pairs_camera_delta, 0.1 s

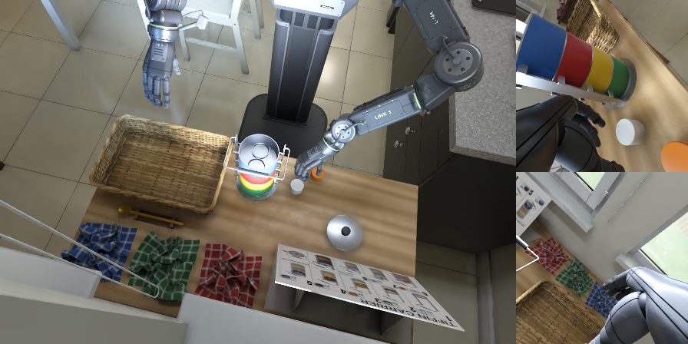R -206 -201 824, -4 42 91, -22 88 -42, 81, tips 13 -10 103, 18 89 104, 3 90 105, -11 90 102, -24 88 86. L 156 6 1077, 9 69 72, 99 -14 1, 38, tips 12 -9 106, 16 -73 107, 4 -45 94, -10 -48 94, -22 -53 89. Base. Camera 1069, 4 -42 -91

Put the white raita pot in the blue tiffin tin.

R: position x=+0 y=+0 z=+0 rotation rx=+0.1 ry=+0.0 rz=+0.0 | L: position x=+0 y=+0 z=+0 grip=+21 thumb thumb_x=+1 thumb_y=+19 thumb_z=-3 index index_x=-3 index_y=-15 index_z=-3 middle middle_x=+1 middle_y=+9 middle_z=-29 ring ring_x=+2 ring_y=+14 ring_z=-34 little little_x=+4 little_y=+21 little_z=-33 | base forward=+0 left=+0 turn_left=+0.0
